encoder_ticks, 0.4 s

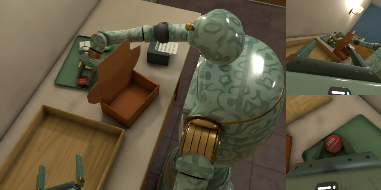R joints 68 18 -61 50 -102 68 -79, 650 -66 26, 20 70 -69, 96 -28 -1, 54. L joints 1 60 29 95 -66 88 -76, 443 410 268, 48 -87 -7, -83 -48 29, 110. Torso joints 322. Base. Camera 107 622 1071, 19 -55 -82, -94 -34 0
2827,2255,1357,2620,887,2822,1145,54,2055,2732,2375,3131,1295,3045,1179,110,322,0,0,2048

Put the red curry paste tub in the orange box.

2827,2262,1376,2649,856,2841,1168,50,2054,2732,2376,3131,1295,3045,1180,110,322,0,0,2048
